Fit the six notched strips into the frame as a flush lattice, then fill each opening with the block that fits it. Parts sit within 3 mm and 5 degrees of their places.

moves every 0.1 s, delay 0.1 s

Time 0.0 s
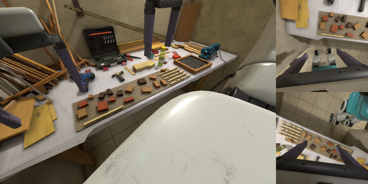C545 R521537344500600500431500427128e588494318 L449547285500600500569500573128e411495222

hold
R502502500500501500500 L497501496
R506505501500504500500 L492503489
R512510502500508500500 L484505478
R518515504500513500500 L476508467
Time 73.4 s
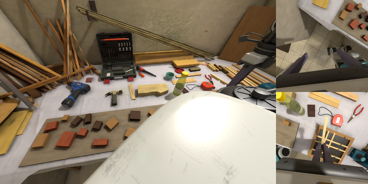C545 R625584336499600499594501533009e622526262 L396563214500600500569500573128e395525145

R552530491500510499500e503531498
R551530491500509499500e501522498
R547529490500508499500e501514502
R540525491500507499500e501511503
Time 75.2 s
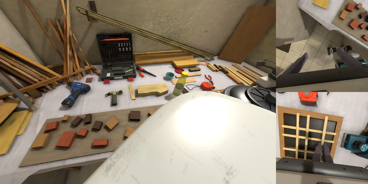C545 R655607330501600499599499515009e622540262 L396563214500600500569500573128e395525145

R500506500
R500506501
R500505501
R500505500
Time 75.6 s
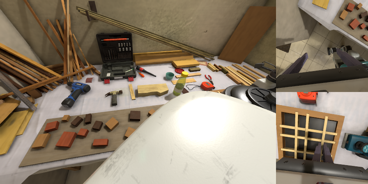C545 R655609330501600499599499515009e622541262 L396563214500600500569500573128e395525145

R500505500
hold
hold
R500501500500500500510
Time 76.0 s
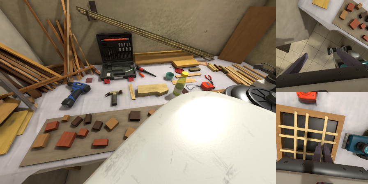C545 R655610330501600500599499515009e622542262 L396563214500600500569500573128e395525145

R500501500500500500509
hold
hold
R500494500
R500483500
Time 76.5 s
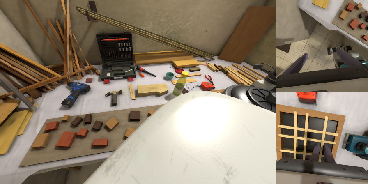C545 R654610330501600500599499515018e622541262 L396563214500600500569500573128e395525145

R500481500
R500490500
R500498500
R500500500
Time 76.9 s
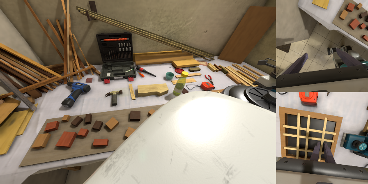C545 R654605330501600500599499515018e622539262 L396563214500600500569500573128e395525145

hold
R497496501500499500500
R492491503500498500500
R480488507500496500500
